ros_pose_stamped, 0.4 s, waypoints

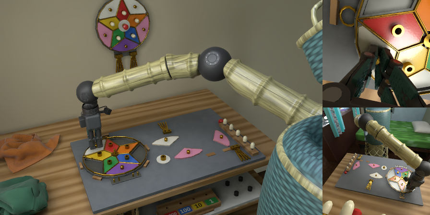R 870 245 830, -1 0 -100, -97 24 2, 7. Camera -221 667 1626, 72 -49 -49, -58 -81 -3
pose: {position: {x: 0.8700, y: 0.2452, z: 0.8299}, orientation: {x: 0.615, y: -0.789, z: -0.006, w: 0.004}}
gripper: {position: 0.0074}

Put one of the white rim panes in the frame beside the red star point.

pose: {position: {x: 0.8702, y: 0.2452, z: 0.8266}, orientation: {x: 0.615, y: -0.789, z: -0.006, w: 0.004}}
gripper: {position: 0.0215}
